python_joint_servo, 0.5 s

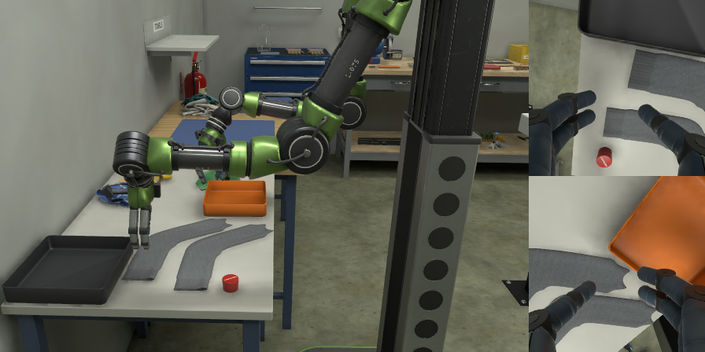R joints 0 -6 106 28 -70 132, 482 -174 141, 3 -1 -100, -71 -70 -2, 45, tips 0 -31 146, 12 30 147, -12 30 147. L joints 5 20 74 40 -92 89, 600 200 139, 4 1 -100, 6 -100 -1, 46, tips 0 32 146, 12 -31 147, -12 -31 147. Torso joints 776. Base. Camera 319 1194 686, 0 -93 -37, -100 -1 1
right.servo_j([0.001, -0.106, 1.852, 0.492, -1.218, 2.303])
right.gripper.move(0.045)
right.move_thumb(0.000, -0.031, 0.146)
right.move_index(0.012, 0.030, 0.147)
right.move_middle(-0.012, 0.030, 0.147)
left.servo_j([0.095, 0.347, 1.293, 0.694, -1.613, 1.559])
left.gripper.move(0.046)
left.move_thumb(0.000, 0.032, 0.146)
left.move_index(0.012, -0.031, 0.147)
left.move_middle(-0.012, -0.031, 0.147)
torso.move(0.776)
base.move(0.000, 0.000, 0.000)

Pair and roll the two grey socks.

right.servo_j([-0.184, -0.052, 1.763, 0.380, -1.114, 2.526])
right.move_thumb(0.000, -0.031, 0.145)
left.servo_j([-0.035, 0.468, 1.074, 0.702, -1.523, 1.578])
left.gripper.move(0.045)
